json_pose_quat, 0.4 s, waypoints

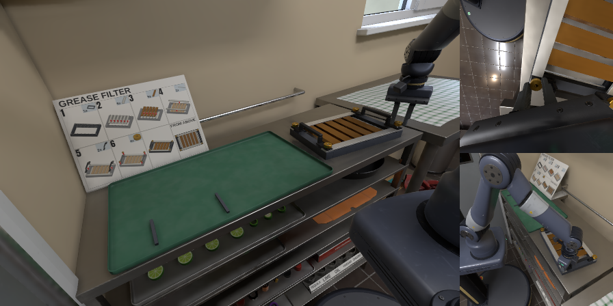R 463 -216 60, 0 0 -100, 75 66 0, 24. Base. Camera -127 449 417, 85 -9 -52, -17 -98 -10
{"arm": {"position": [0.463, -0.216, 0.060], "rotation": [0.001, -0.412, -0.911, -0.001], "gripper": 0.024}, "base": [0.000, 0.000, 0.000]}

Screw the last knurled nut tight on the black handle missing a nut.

{"arm": {"position": [0.463, -0.217, 0.055], "rotation": [-0.003, -0.501, -0.866, 0.001], "gripper": 0.012}, "base": [0.000, -0.001, 0.000]}
